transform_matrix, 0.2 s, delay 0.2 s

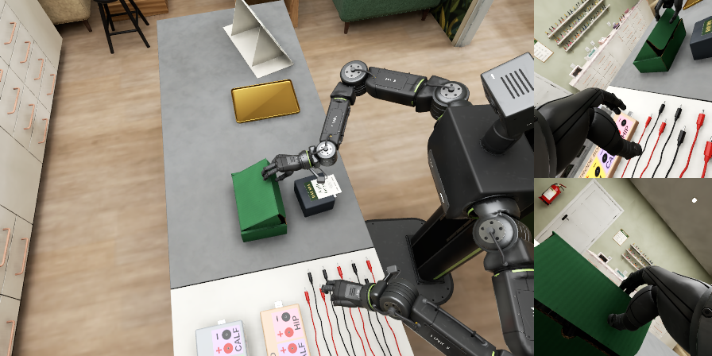R 614 -101 142, 64 9 -76, 75 11 65, 39, tips 13 14 104, 20 65 106, 5 65 105, -8 34 53, -18 33 48. L 441 292 171, 8 -3 -100, -94 34 -9, 60, tips 12 -3 104, 20 -76 105, 5 -75 105, -8 -34 56, -18 -33 50. Base. Camera 604 489 1156, 2 -50 -86, -100 3 -4
right matrix: -0.141 0.753 0.643 0.614 0.990 0.108 0.091 -0.101 -0.001 0.650 -0.760 0.142; gripper: 0.039; thumb: 0.013 0.014 0.104; index: 0.020 0.065 0.106; middle: 0.005 0.065 0.105; ring: -0.008 0.034 0.053; little: -0.018 0.033 0.048
left matrix: -0.344 -0.935 0.084 0.441 -0.939 0.343 -0.029 0.292 -0.001 -0.089 -0.996 0.171; gripper: 0.060; thumb: 0.012 -0.003 0.104; index: 0.020 -0.076 0.105; middle: 0.005 -0.075 0.105; ring: -0.008 -0.034 0.056; little: -0.018 -0.033 0.050
base: 0.000 0.000 0.000

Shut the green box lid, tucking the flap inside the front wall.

right matrix: -0.151 0.663 0.734 0.617 0.989 0.105 0.108 -0.101 -0.005 0.742 -0.671 0.138; gripper: 0.004; thumb: 0.015 0.037 0.099; index: 0.019 0.054 0.104; middle: 0.005 0.054 0.102; ring: -0.008 0.034 0.051; little: -0.017 0.033 0.047
left little: -0.018 -0.033 0.049
